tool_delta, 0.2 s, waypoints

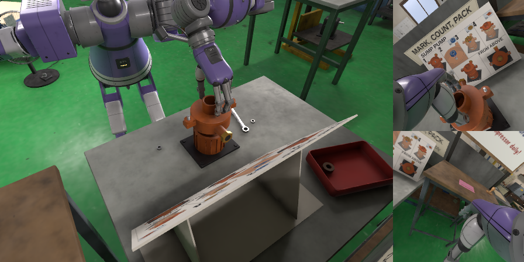R -568 333 357, 0 100 0, 36 0 -93, 96, tips 15 -12 123, 21 106 124, 4 106 125, -13 107 122. L 30 383 479, 0 100 0, -58 0 82, 60, tips 15 -9 125, 24 -84 126, 7 -84 125, -10 -41 65. Base. Camera 550, -1 71 70, 100 2 0

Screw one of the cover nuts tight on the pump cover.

R500500500 L500500482500500500501t500500500i500500500m500500500r500501501 B500500500
